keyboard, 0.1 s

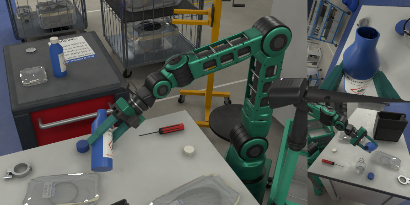R -187 805 888, -72 58 -37, 39 79 48, 64. Camera 1951, 0 59 81, 100 0 0

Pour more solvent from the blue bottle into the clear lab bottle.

> x10
